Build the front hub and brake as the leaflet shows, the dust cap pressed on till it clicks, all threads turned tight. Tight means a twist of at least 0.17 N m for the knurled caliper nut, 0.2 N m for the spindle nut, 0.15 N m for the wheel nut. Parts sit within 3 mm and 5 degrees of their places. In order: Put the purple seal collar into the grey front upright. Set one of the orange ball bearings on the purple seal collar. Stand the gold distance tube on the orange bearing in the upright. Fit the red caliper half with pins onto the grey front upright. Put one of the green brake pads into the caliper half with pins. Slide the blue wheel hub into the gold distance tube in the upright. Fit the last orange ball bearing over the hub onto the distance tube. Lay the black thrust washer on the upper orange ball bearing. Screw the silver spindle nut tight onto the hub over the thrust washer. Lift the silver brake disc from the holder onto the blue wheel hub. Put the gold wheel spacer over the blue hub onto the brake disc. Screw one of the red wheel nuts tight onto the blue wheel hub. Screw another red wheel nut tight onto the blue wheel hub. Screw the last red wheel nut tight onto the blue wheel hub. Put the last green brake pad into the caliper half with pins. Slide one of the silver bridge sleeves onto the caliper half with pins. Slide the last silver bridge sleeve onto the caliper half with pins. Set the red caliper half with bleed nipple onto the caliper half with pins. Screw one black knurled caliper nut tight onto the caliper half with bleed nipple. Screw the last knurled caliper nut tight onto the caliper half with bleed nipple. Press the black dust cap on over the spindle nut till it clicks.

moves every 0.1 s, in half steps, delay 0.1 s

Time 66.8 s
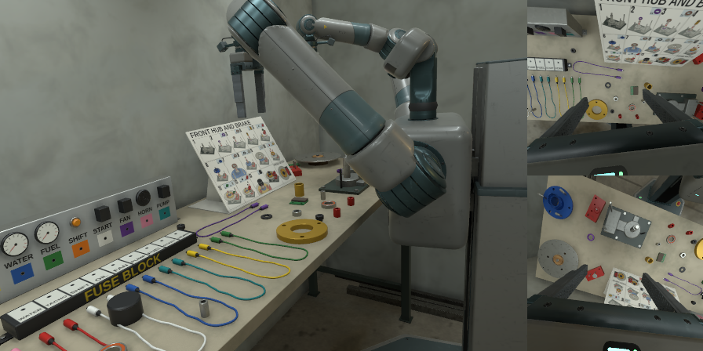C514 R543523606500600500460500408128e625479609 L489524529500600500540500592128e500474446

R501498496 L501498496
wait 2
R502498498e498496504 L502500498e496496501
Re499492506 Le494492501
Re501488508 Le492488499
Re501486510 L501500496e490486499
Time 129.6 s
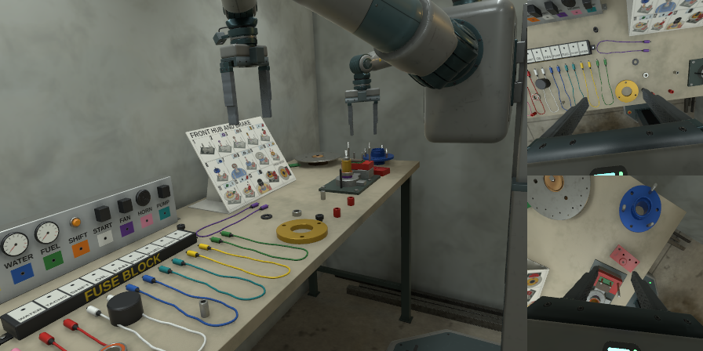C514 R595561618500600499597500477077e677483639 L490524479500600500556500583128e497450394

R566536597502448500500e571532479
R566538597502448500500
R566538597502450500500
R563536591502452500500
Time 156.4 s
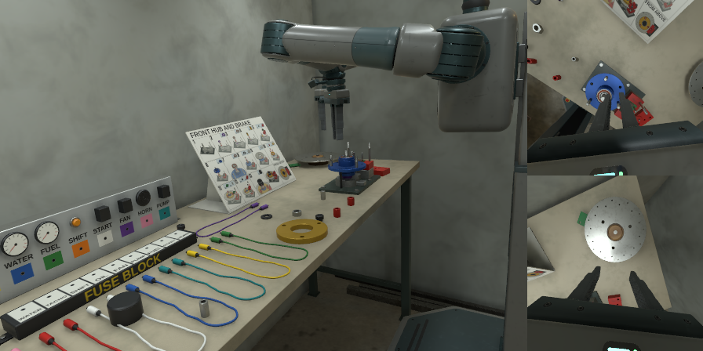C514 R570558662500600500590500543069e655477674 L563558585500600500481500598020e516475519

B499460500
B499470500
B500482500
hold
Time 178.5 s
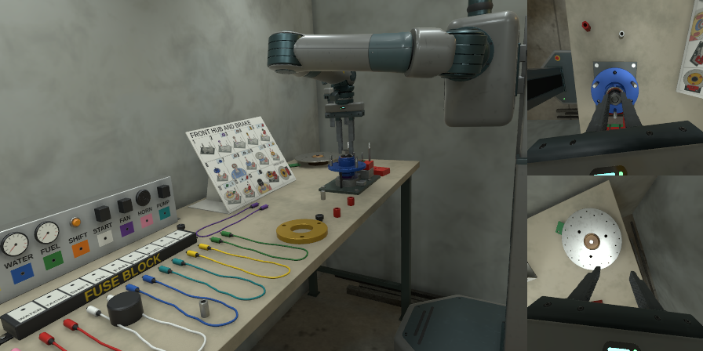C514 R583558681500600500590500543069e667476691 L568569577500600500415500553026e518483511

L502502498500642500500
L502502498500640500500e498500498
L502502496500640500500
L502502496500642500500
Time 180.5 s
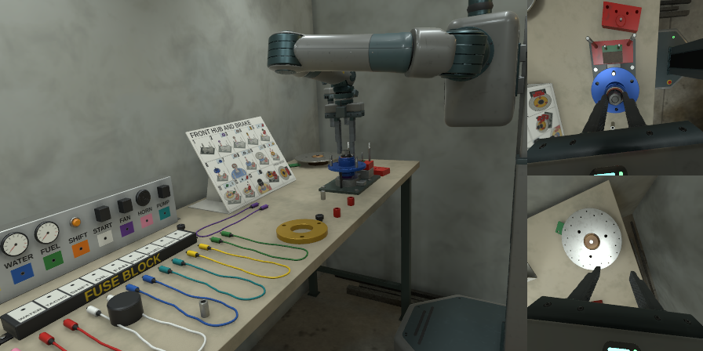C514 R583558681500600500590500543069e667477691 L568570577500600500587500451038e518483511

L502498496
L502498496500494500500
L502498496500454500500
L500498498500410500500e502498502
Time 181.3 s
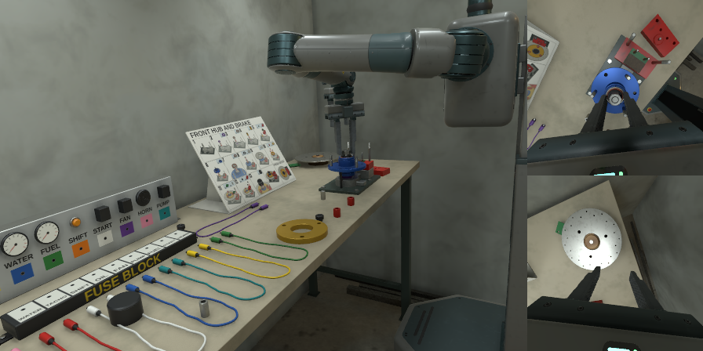C514 R583558681500600500590500543069e667477691 L568570577500600500597500523038e518483511

L500498498500366500500
L500498498500364500500
L502498496500364500500e500502500
L502498496500364500500
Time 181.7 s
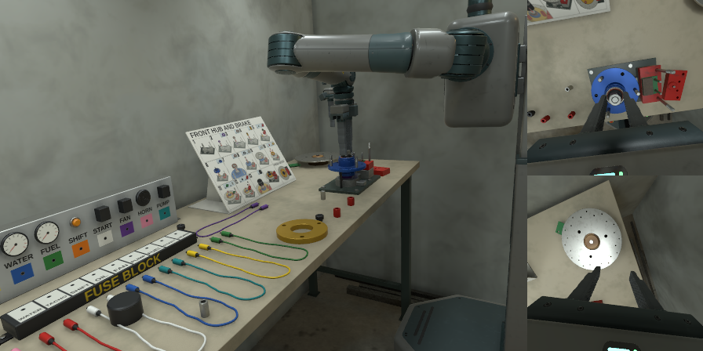C514 R583558681500600500590500543069e667477691 L568570577500600500549500587038e518483511

L500498498500366500500
L500498498500366500500e502502502
L500498498500366500500
L502498498500364500500
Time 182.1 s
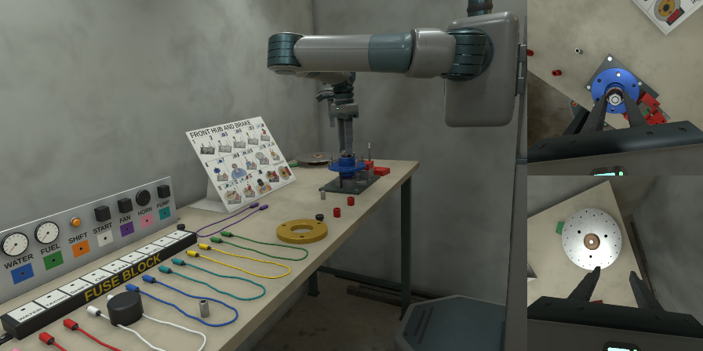C514 R583558681500600500590500543069e667477691 L568570577500600500469500595038e518484511

L502498498500364500500e500500500
L500500498500364500500
L500498498500366502500
L501498496500366502500e500502502
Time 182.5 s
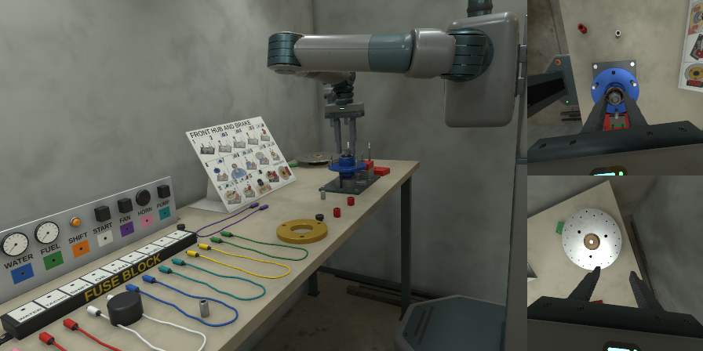C514 R583558681500600500590500543069e667477691 L568570577500600500413500550038e518483511

L502498496500366500500
L502498498502364500500e500502500
L500500498502364500500
L500498498500364500500e502498502
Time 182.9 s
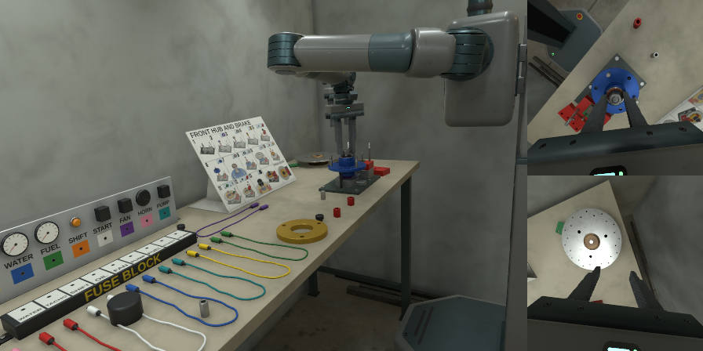C514 R583558681500600500590500543069e667476691 L568570577500600500408500460038e518484511

L500498498500366500500
L500498498500366500500
L501498496500368500500e500498498
L501498496500402500500
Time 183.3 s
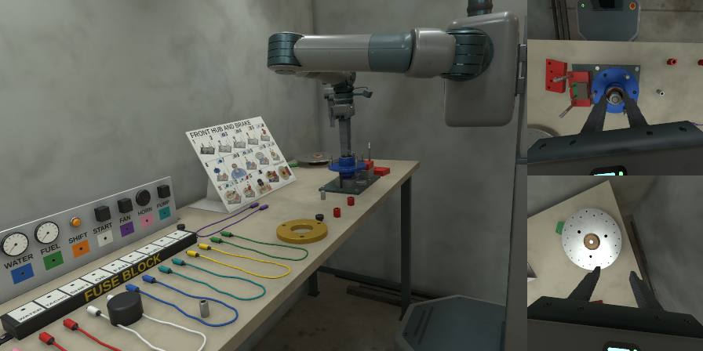C514 R583558681500600500590500543069e667477691 L568570577500600500467500405038e518483511

L500498498500446500500
L502498498
hold
hold
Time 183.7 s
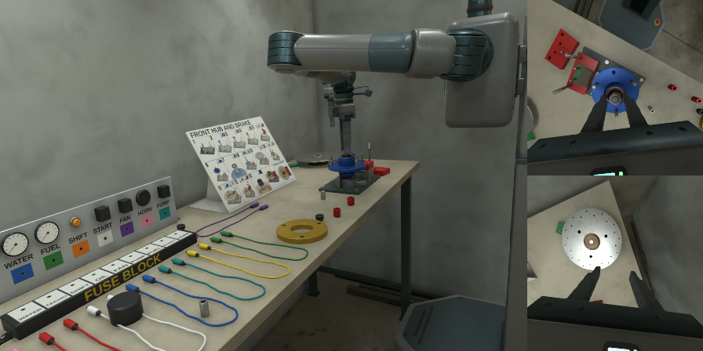C514 R583558681500600500590500543069e667477690 L568569577500600500501500400038e518483511

hold
hold
L500498498500500500462
hold
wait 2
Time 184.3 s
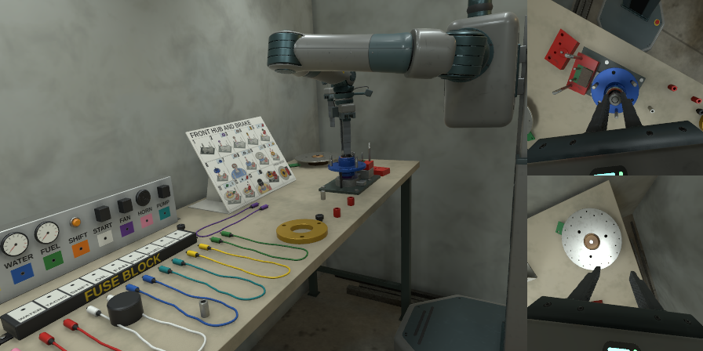C514 R583558681500600500590500543069e667477691 L568569577500600500501500400026e518483511

L500500498500518500500
L500500498500560500500
L500500498500602500500
L500500498500626500500e500504502
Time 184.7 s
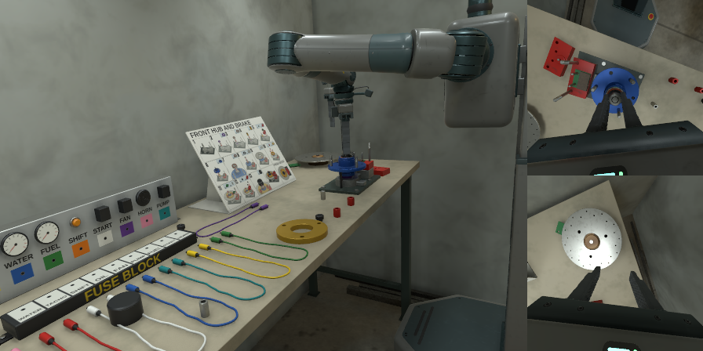C514 R583558681500600500590500543069e667477691 L568570577500600500480500402026e518483511

L500500498500632500500
L500500498500634500500e498498498
L500500498500636500500
L500500498500636500500
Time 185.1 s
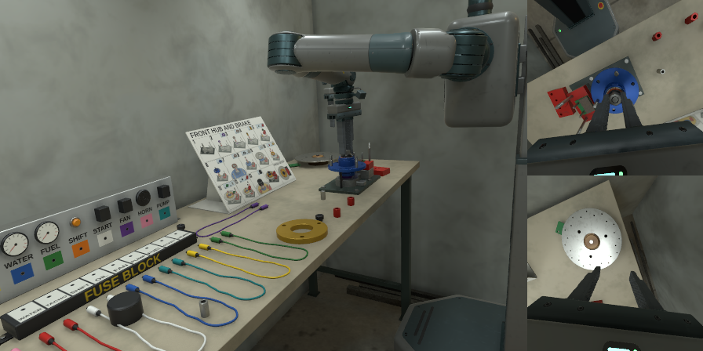C514 R583558681500600500590500543069e667477691 L568570577500600500415500447026e518483511

L500500498502636500500e502502502
L502500498500634500500
L502500498500636500500
L502500498500636500500e498502498
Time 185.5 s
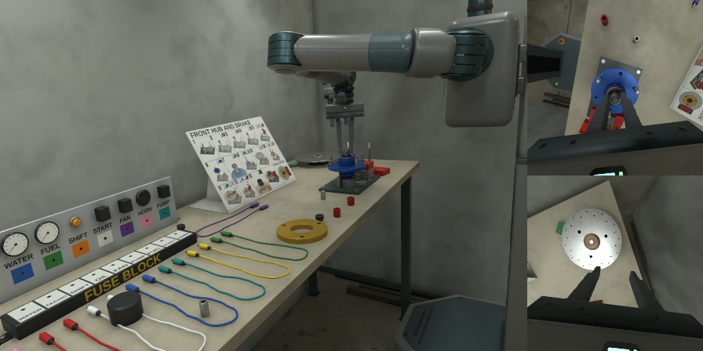C514 R583558681500600500590500543069e667477691 L568570577500600500404500527026e518483511

L502500498500636500500
L502500498500634500500
L502500498500634500500e500504502
L502500498500636500500
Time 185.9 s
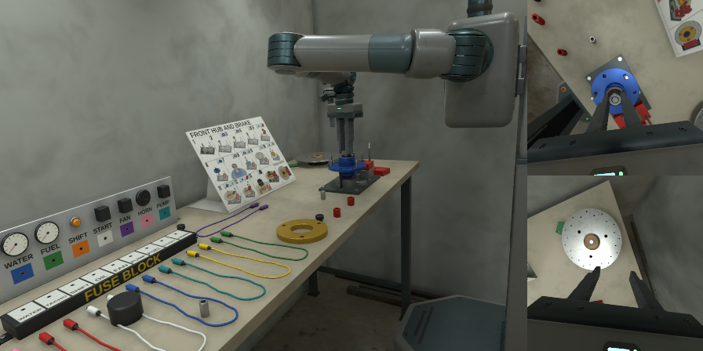C514 R583558681500600500590500543069e667477691 L568570577500600500455500589026e518483511

L502500498500636500500e498498498
L502500498500636500500
L502500498500636500500
L502500498500636500500e498502498
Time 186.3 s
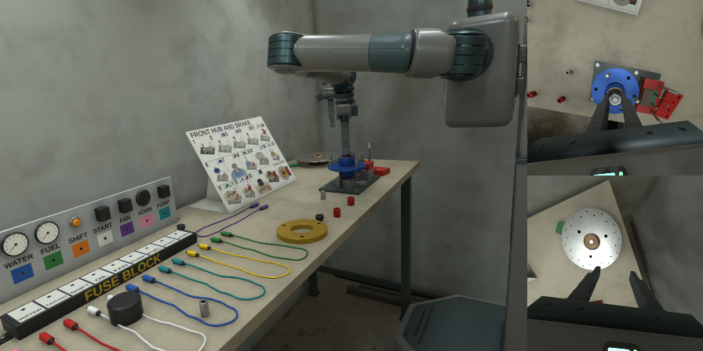C514 R583558681500600500590500543069e667477691 L568570577500600500536500593026e518483511

L502500496500636500500
L502500496500634500500
L502500496500634500500e500502500
L502500496500634500500
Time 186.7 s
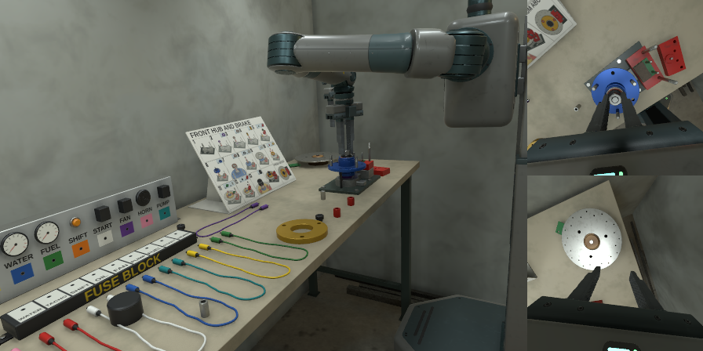C514 R583558681500600500590500543069e667477691 L568570577500600500593500537026e518483511

L502500496500636500500
L502500496500626500500e500502500
L501500496500586500500
hold
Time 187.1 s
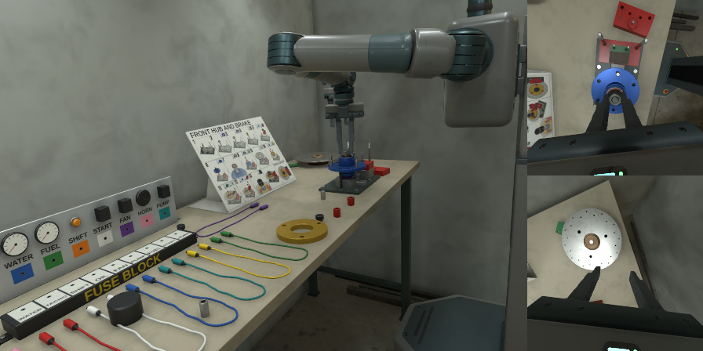C514 R583558681500600500590500543069e667477691 L568570577500600500591500459026e518483511

hold
hold
hold
L501500496500500500512
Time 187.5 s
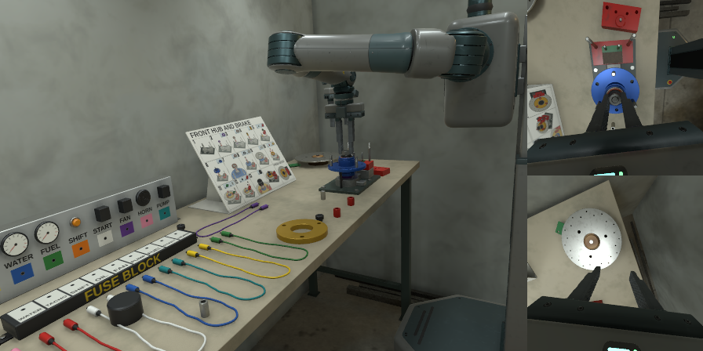C514 R583558681500600500590500543069e667477691 L568570577500600500587500450026e518483511

hold
hold
hold
L502498500500490500500
L502498500500450500500
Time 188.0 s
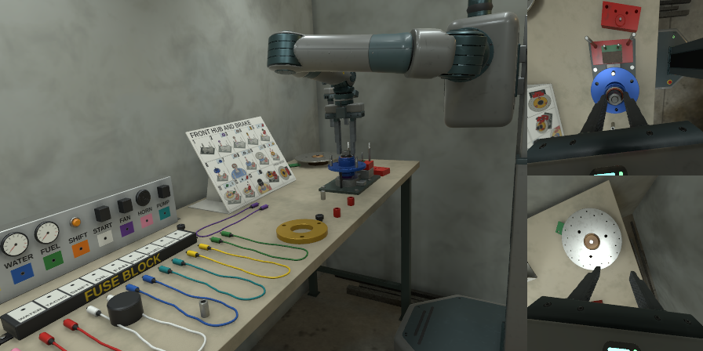C514 R583558681500600500590500543069e667477691 L568570576500600500587500450038e518483511

L502498498500406500500
L501498496500376500500e500500500
L501498496500368500500
L500498498500366500500
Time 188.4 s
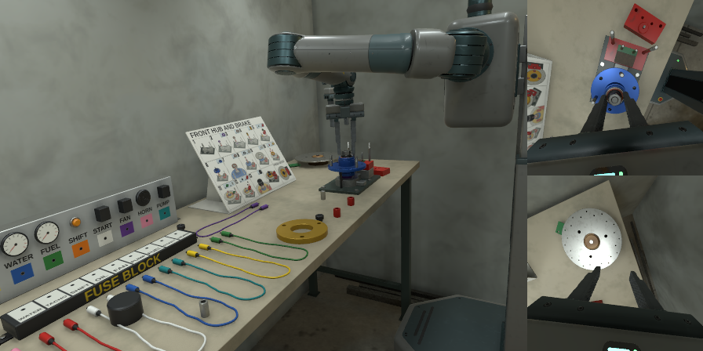C514 R583558681500600500590500543069e667477691 L568570577500600500600500494038e518484511

L500500498500366500500e498502498
L500500498500364500500
L500498498500364500500
L502498498500364500500e498500498
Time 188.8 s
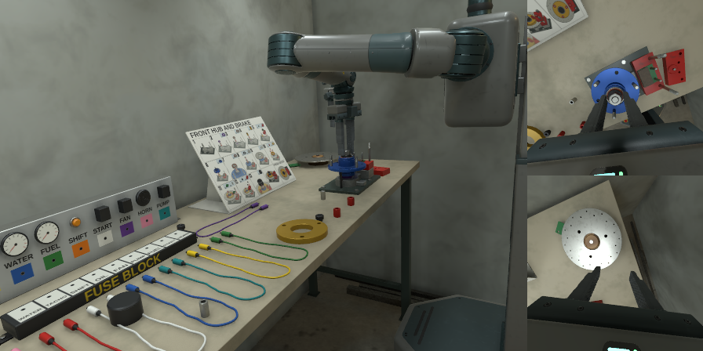C514 R583558681500600500590500543069e667477691 L568570577500600500572500569038e518483511

L502498498500364500500
L502498498500366500500
L500498498500366500500e498502498
L501498496500366500500
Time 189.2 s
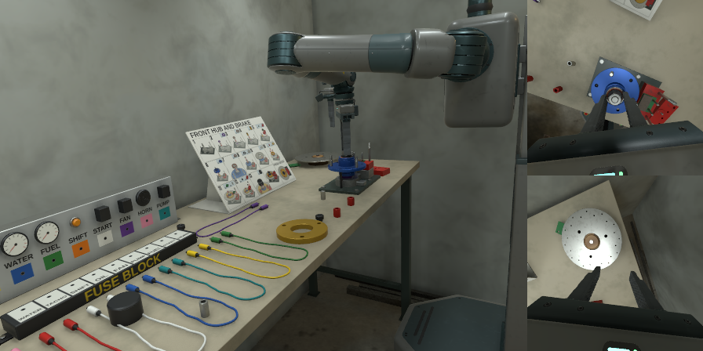C514 R583558681500600500590500543069e667477691 L568570577500600500497500600038e518484511

L501498496500364500500
L501500496500364500500e500504500
L500500498502364500500
L500498498502366500500e502496500
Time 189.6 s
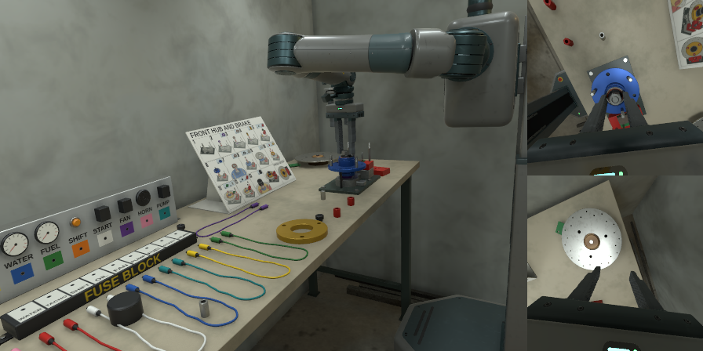C514 R583558681500600500590500543069e667477691 L568570577500600500424500565038e518484511

L502498498500366500500
L502498498500366500500
L500498498500364500500
L500498498500364500500e500502500
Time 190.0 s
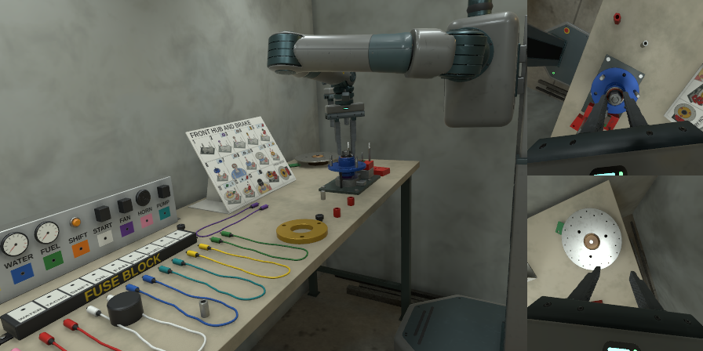C514 R583558681500600500590500543069e667477691 L568570577500600500400500499038e518484511

L500498498500364500500
L502498498500364500500
L502498496500366500500e500500500
L501500496500370500500
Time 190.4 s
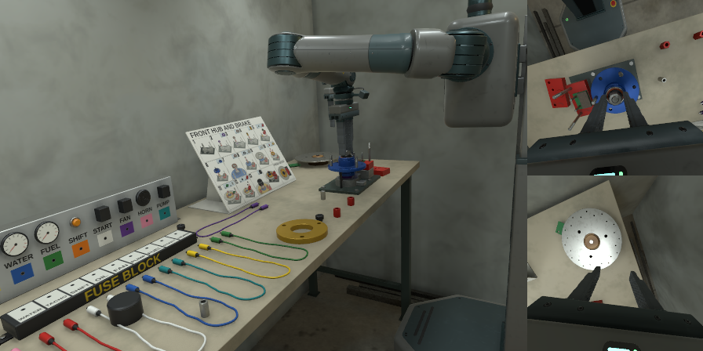C514 R583558681500600500590500543069e667477691 L568570577500600500442500419038e518484511

L501500496500406500500
hold
L500498498
hold
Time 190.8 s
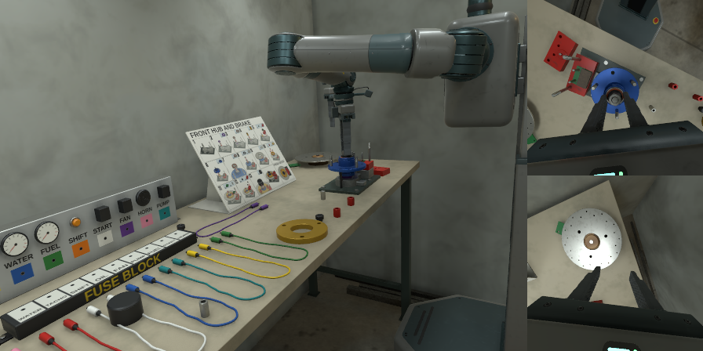C514 R583558681500600500590500543069e667477691 L568570577500600500499500400038e518484510

hold
L500498498500500500462
hold
hold
